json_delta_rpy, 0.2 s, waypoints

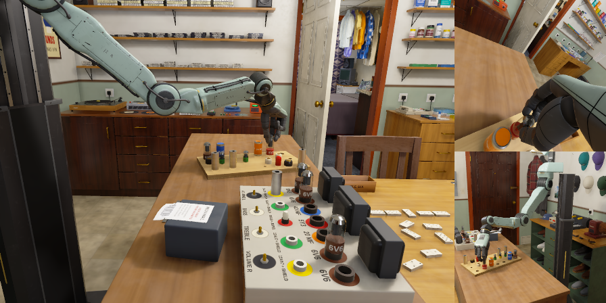R 554 572 88, 1 5 -100, 26 97 5, 20, tips 19 36 148, 31 75 150, 8 74 150, -13 49 71. Base. Camera 863 -609 388, -38 88 -29, 92 40 1

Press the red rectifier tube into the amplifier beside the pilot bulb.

{"arm": {"position": {"x": 2.3, "y": -4.9, "z": 25.8}, "rotation": {"roll": 0.1, "pitch": -0.1, "yaw": 0.0}, "grip": 0.05, "thumb": {"thumb_x": 1.2, "thumb_y": 14.4, "thumb_z": -3.6}, "index": {"index_x": -1.2, "index_y": -6.7, "index_z": -1.9}, "middle": {"middle_x": -0.3, "middle_y": -5.4, "middle_z": -2.4}, "ring": {"ring_x": 0.0, "ring_y": 0.7, "ring_z": -2.6}}}
